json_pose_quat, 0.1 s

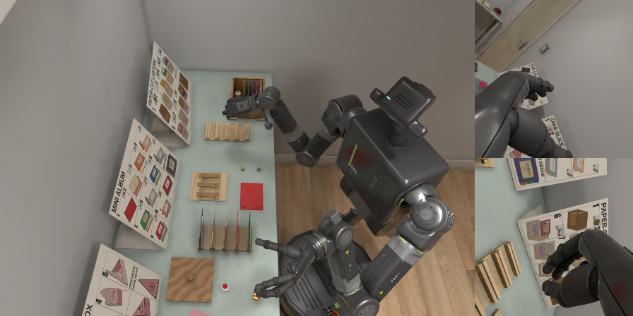R 287 -570 177, 1 -62 -79, 100 -7 7, 6, tips 15 36 125, 24 58 125, 6 58 125, -10 40 66, -21 39 60. L 536 190 495, 90 -43 0, -43 -90 -5, 96, tips 15 12 123, 21 -106 124, 4 -106 125, -13 -107 122, -28 -104 102. Base. Camera 746 507 1393, -25 -56 -79, -92 40 1
{"right": {"position": [0.287, -0.570, 0.177], "rotation": [0.246, 0.699, 0.637, -0.214], "gripper": 0.006, "thumb": [0.015, 0.036, 0.125], "index": [0.024, 0.058, 0.125], "middle": [0.006, 0.058, 0.125], "ring": [-0.010, 0.040, 0.066], "little": [-0.021, 0.039, 0.060]}, "left": {"position": [0.536, 0.190, 0.495], "rotation": [0.138, 0.686, -0.171, 0.694], "gripper": 0.096, "thumb": [0.015, 0.012, 0.123], "index": [0.021, -0.106, 0.124], "middle": [0.004, -0.106, 0.125], "ring": [-0.013, -0.107, 0.122], "little": [-0.028, -0.104, 0.102]}, "base": [0.000, 0.000, 0.000]}

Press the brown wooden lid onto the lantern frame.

{"right": {"position": [0.332, -0.535, 0.175], "rotation": [0.253, 0.671, 0.667, -0.202], "gripper": 0.007}, "left": {"rotation": [0.138, 0.685, -0.171, 0.694]}}
